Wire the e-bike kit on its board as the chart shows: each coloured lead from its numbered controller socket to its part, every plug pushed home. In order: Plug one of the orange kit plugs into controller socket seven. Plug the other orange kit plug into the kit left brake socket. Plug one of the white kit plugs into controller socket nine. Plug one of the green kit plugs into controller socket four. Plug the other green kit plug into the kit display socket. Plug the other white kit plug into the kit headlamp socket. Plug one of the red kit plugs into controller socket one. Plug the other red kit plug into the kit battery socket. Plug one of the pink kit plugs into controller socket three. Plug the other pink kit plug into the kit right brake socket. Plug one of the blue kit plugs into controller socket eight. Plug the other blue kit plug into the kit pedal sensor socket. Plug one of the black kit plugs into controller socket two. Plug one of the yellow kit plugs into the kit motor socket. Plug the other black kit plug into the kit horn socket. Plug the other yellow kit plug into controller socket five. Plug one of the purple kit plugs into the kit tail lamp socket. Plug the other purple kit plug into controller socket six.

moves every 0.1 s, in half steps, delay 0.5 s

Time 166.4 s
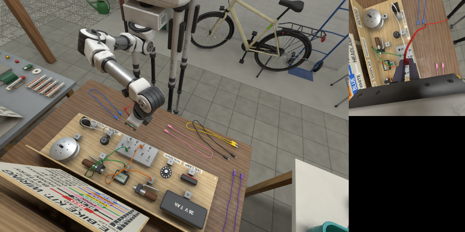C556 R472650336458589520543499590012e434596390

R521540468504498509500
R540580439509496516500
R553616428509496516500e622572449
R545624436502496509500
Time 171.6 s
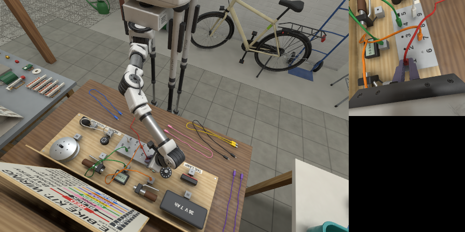C556 R484700319449582524541499591020e463628376

R530410486
R527384488
R523374491
R513382495500500500510
R507406497e524452511
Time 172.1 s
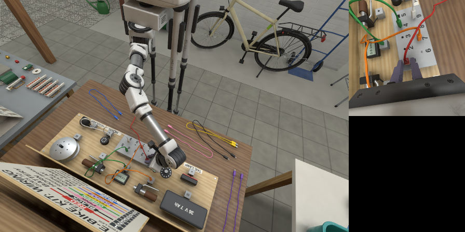C556 R486695318448582524541500591020e466626376

R500432500e518458510
R500462500e515474507
hold
hold
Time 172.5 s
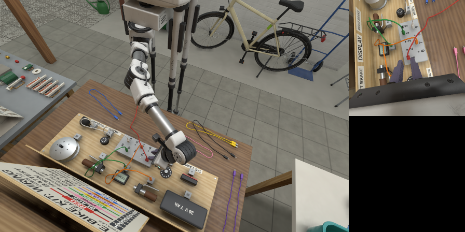C556 R491671315448582524541500591020e472617378

hold
hold
hold
hold
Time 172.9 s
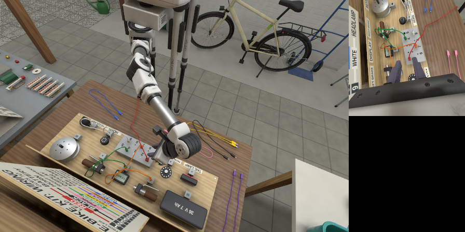C556 R491662315448582524541500591030e474611379

hold
B499500500
B493503500
B484508500
B471514500
B460519500
B450524500
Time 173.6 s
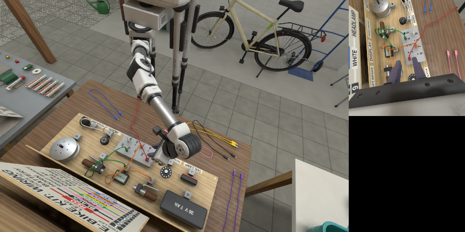C556 R491662315448582524541500591030e474611379

B444527500
B440530500
B438530500
B439530500
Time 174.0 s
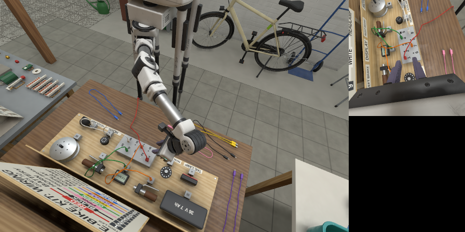C556 R499662322448582524541500591030e483611386

B443527500
B450524500
B459520500
B470515500
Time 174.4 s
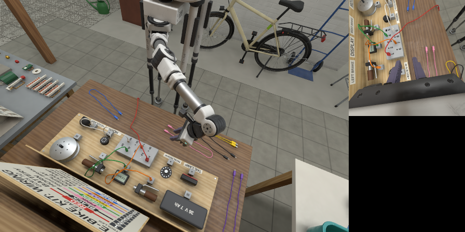C556 R519662339448582524541500591030e503611403

B482509500
hold
hold
hold
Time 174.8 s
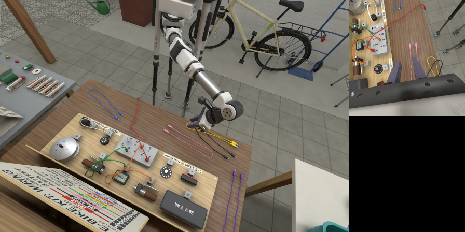C556 R537662355448582524541500591030e520611418

hold
hold
hold
hold
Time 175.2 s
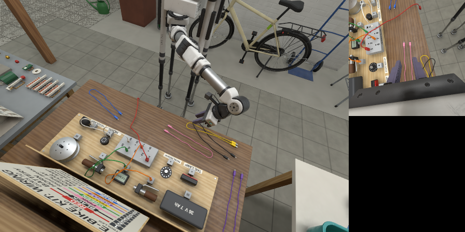C556 R540662358448582524541500591030e524611422

R484496515499494496500
R468490534496488491500
R448484552494480482500
R443484561493472474500
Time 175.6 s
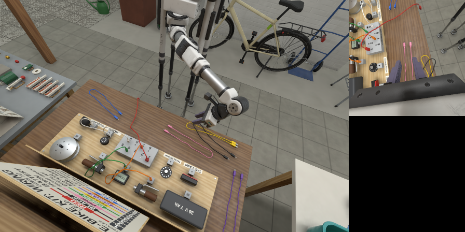C556 R540662358448582524541500591030e524611421

R437486570495466468500e334434564
R431488579496460464500e320472573
R426488586498456463500e308520578
R421486587498456463500e318544589
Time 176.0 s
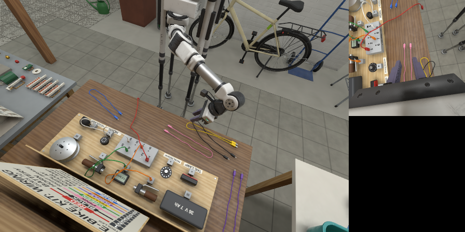C556 R535660363451585517534500594030e508601424

R419488587502456466500e342542602
R417490588505454468500e365538611
R416496592508452471500
R414498592508452475500
